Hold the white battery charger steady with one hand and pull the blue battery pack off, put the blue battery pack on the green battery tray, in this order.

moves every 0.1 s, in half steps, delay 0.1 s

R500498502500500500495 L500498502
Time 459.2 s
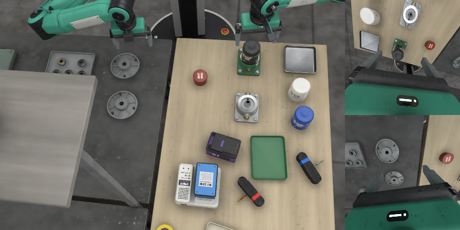C566 R443777440500600500600500503110e362762461 L549762425500600500400500497110e620746468

R503500493502504498500e500494500 L495500493498500500500e495494497
R509502480503512493488e496484503 L489502480496500501500e493484497
R514504463504520489500e496476503 L484504464492502499500e487470496
R520506450506528487491e500470500 L478506449490502500497e483462495
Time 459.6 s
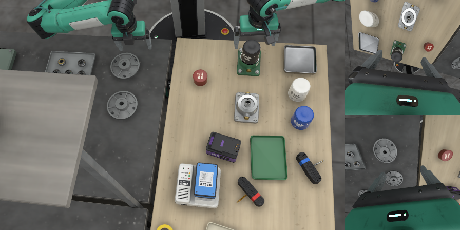C566 R445778435505600502600495494097e361759462 L547762420500600497400500498110e619742468

R525504443508532485500e504466499 L474508441488502502500e478460491
R527504441507532483491e508472497 L474508441486502502500e476464490
R527506441507530483500e511492490 L475508443486502500500e473484482
R525506441507530483492 L475508443488504500497e470500475
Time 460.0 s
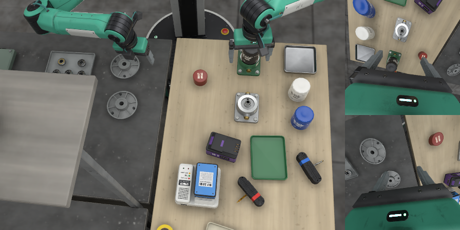C566 R450779422518598506594485470079e363753461 L541765407500599488400500499107e614735465

R525508441507532483500 L474510439488504500500e470504475
R525508441508532485491 L474510439486502500500
R525506441508532485500 L475510443486502502500
R527506441505532483491 L475510443486502502500
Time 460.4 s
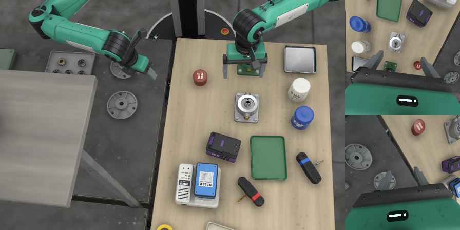C566 R456781408532595507581477447062e367756457 L535767393499598480400499502104e607736460

R527508441505532483500 L475510443488502500500
R525506441508532485492 L475510443488502500496
R527506439508532485500 L475510443486502500500e466506477
R527508439507532483491 L475512443486502502500e466504479
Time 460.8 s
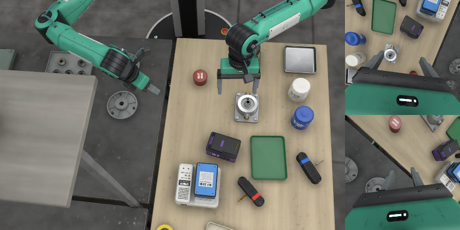C566 R461783394544590503562472427045e372760454 L529770380498596471400499504100e600737455

R525508441507532483500 L475512443488504502500
R525508441506532485491 L475514443488502500500
R527508439506532485500 L475514443486502500500
R525508439508532485492 L475512443486502500497
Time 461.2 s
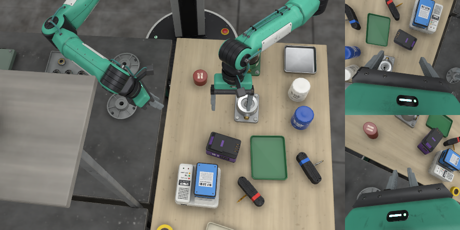C566 R467785380555583496539470413027e377763450 L523774366497593463400499506100e592739451

R525508439507532483500 L475512443486502502500
R523510440505532483495 L477514445488502502500
R523512440506532485500 L477516445488502500500
R525510439508532485500 L475516445486502500500e455512483
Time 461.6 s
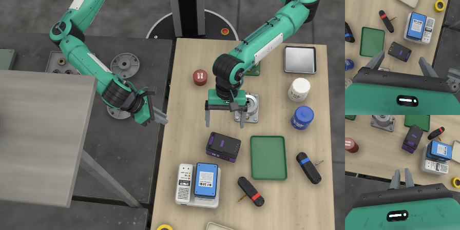C566 R472787366563576487513473405014e384766447 L518777353496589455400499508097e583742446

R523510440508532485500 L475518445486504502500e455514483
R523512440506532485500 L477518445486504500500
R525512439505532483500 L477520447486502500500
R523514440507532483500 L475522447488502502500
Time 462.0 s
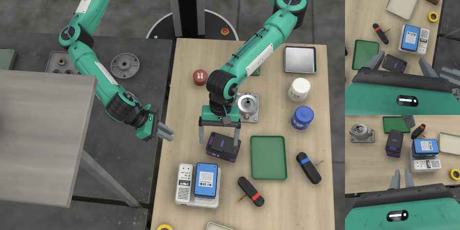C566 R477790351568569476486479403014e392769444 L512782341494584446401499510097e573746443

R521516442508532485500 L477524447488502502500
R521518442508532485500 L478524449486502500500
R521520442506532485500 L478528451486502500500
R521522442506532485500 L478530453488502500500
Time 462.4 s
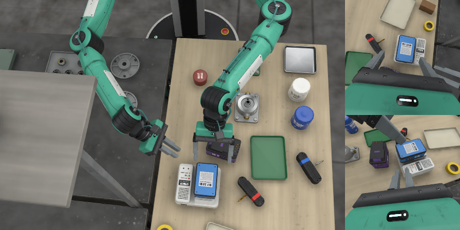C566 R481795337569563463461489408014e402772441 L507788328492579439401500512097e562751441

R518522448506530485500 L481532458488502502500
R514522459506526487500 L484528466488502502500
R511518470505522491500 L490524477
R509514480503516493500 L494516487494500499500
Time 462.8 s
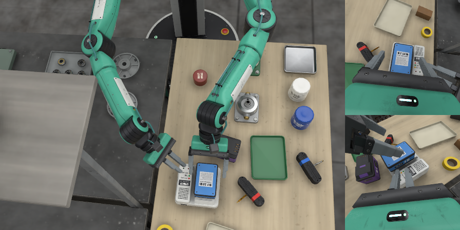C566 R484800327566558453443499418014e411774439 L503795320491575434401500514097e551756440

R504508489 L497510494
R502502498500504498500
hold
L501496506498500500500
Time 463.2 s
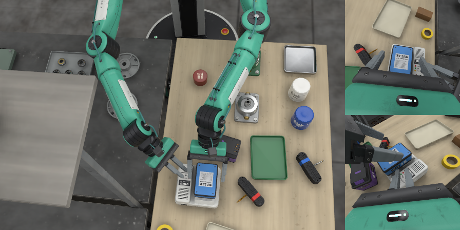C566 R485802325566557451440500420014e413774439 L502796318491573433401501513097e549758440

hold
hold
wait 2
R501496506
R501494508 L501496508
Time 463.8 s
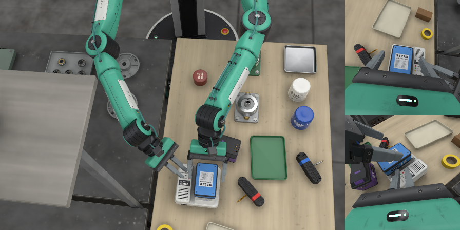C566 R485802325566557451440500420014e413774439 L502796319491573432401500514097e549758440

R501494506
hold
hold
hold
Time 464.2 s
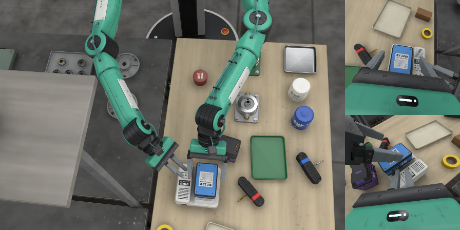C566 R485801325566557451440500420014e413774439 L502796319491573432401500514097e550758440

R500510510500498500500 L500508510
R500524512 L500520514500498500500
R499532508500498500500 L502532510e496514501
R501532506 L499540506
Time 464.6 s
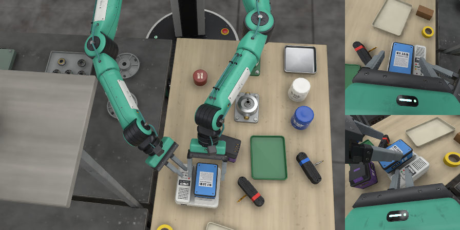C566 R485806327566557452441500419014e412777440 L502801320492573432401501513097e552759440

R501536506 L499538504
R501536504 L501532504
R501536504 L501518504
R499546504 L502514502
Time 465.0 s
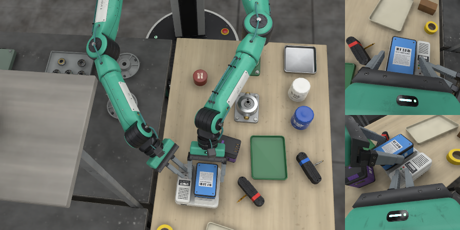C566 R485809327567555451441500419014e413780440 L502807321492573432401500513097e552763440

R498548502
L500506498
hold
L502504498500500502460
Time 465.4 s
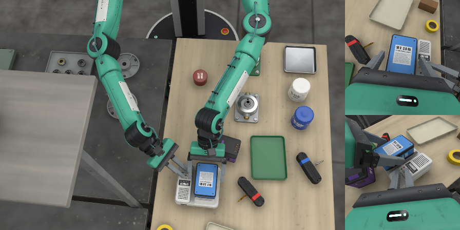C566 R485809327568554450441500419014e413781440 L502808321492573432401500513097e551764440

L502502498500500502460
L502500498500500500460
L500500498500500500490
L500500498500500500490
L500500498500500500490
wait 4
R498556500506502509500 L501500506
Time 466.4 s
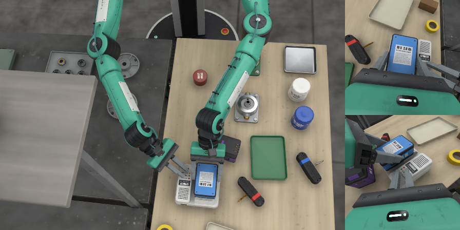C566 R485809327568553450441500419014e413781440 L502809321491573432401500513075e551764440

R498562498 L502500514
R496566501508504509500 L502500524
R496566501 L501500532
R494566503 L500500540e553486502
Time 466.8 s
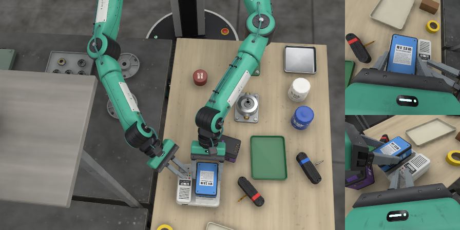C566 R485809326568552448439500421014e413781440 L503809323493572431400500510076e557763440

R495564507510498513500 L499500545502508500490e555484503
R495558509 L497500545504508499490e549490504
R497552509510496511500 L498500541504508499490e541496504
L497500531504508499490
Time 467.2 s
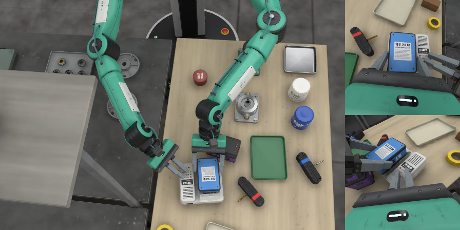C566 R485809326568553449440500420014e412781440 L504809330494572431400500509080e566760441

L495500521504508499490
L496502515502510500490
L496502513502510500490
hold
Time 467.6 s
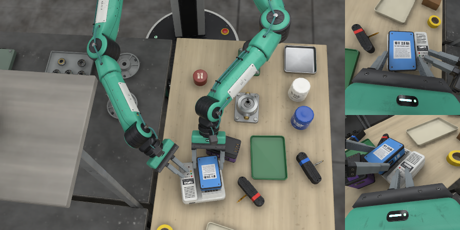C566 R485809327568553450441500419014e412781440 L504809331494572431400500508081e567760441

hold
R497550507 L499498508502504500514
R497546507 L500496502500496500510
R498530502 L507500483500488500500
